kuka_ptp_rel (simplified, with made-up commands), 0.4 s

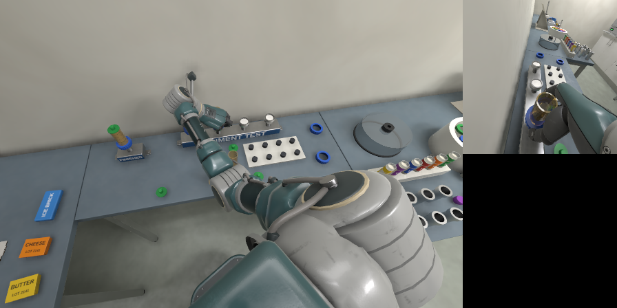R joints 33 1 6 70 -45 -109 126, 560 -338 100, 25 -26 -93, -74 -68 -1, 47, tips 13 11 124, 23 72 125, 6 73 125, -10 43 56, -22 42 51. Torso joints 762. Base. Head -38 58. Camera 107 -45 709, 42 -33 -84, -62 -78 0

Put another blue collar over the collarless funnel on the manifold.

PTP_REL {A1 -5.34, A2 0.95, A3 -2.91, A4 7.67, A5 1.18, A6 4.51, A7 -5.27}
GRIP(51.8)
SET_thumb({thumb_x -2.9, thumb_y -11.2, thumb_z 0.5})
SET_index({index_x 0.5, index_y 6.4, index_z 0.6})
SET_middle({middle_x -0.1, middle_y 7.9, middle_z 1.2})
